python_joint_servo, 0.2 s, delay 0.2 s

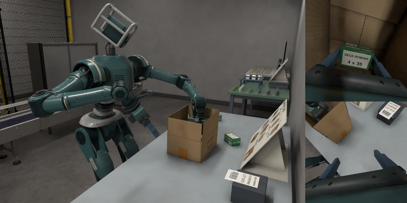R joints 50 74 -43 113 -84 68 -22, 459 -276 226, 33 47 -82, 82 -57 0, 104. L joints 72 29 -90 79 -105 79 -38, 517 143 38, 1 0 -100, -100 0 -1, 92. Torso joints 379. Base. Camera 922 -1016 577, -50 82 -26, 85 52 0
right.servo_j([0.866, 1.288, -0.750, 1.974, -1.466, 1.193, -0.382])
right.gripper.move(0.104)
left.servo_j([1.259, 0.502, -1.563, 1.381, -1.824, 1.380, -0.670])
left.gripper.move(0.092)
torso.move(0.379)
base.move(0.000, 0.000, 0.000)

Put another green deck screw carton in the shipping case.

right.servo_j([0.866, 1.290, -0.749, 1.975, -1.466, 1.191, -0.383])
left.servo_j([1.301, 0.518, -1.546, 1.424, -1.799, 1.430, -0.654])
left.gripper.move(0.094)
